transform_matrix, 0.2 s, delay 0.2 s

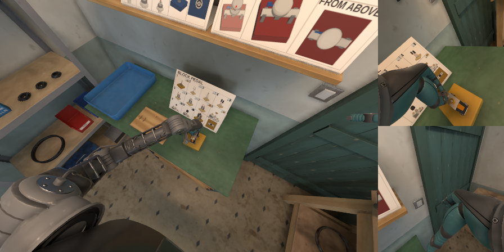R 539 -258 612, 49 29 -82, 50 -87 0, 96, tips 15 -12 123, 21 106 124, 4 106 125, -13 107 122. L 492 151 144, 1 0 -100, -90 43 0, 5, tips 15 -32 124, 16 -61 125, 6 -43 74, -10 -40 66. Base. Head 31 64. Camera 213 32 846, 38 22 -90, 51 -86 0
right matrix: 0.711 0.501 0.493 0.539 0.410 -0.866 0.288 -0.258 0.571 -0.003 -0.821 0.612; gripper: 0.096; thumb: 0.015 -0.012 0.123; index: 0.021 0.106 0.124; middle: 0.004 0.106 0.125; ring: -0.013 0.107 0.122
left matrix: -0.434 -0.901 0.006 0.492 -0.901 0.434 0.005 0.151 -0.007 -0.004 -1.000 0.144; gripper: 0.005; thumb: 0.015 -0.032 0.124; index: 0.016 -0.061 0.125; middle: 0.006 -0.043 0.074; ring: -0.010 -0.040 0.066
base: 0.000 0.000 0.000
head: 0.533 1.115

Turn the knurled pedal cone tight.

left matrix: -0.838 -0.545 0.008 0.492 -0.545 0.838 0.002 0.150 -0.008 -0.002 -1.000 0.143; gripper: 0.000; thumb: 0.016 -0.041 0.121; index: 0.017 -0.052 0.122; middle: 0.006 -0.044 0.071; ring: -0.010 -0.040 0.063
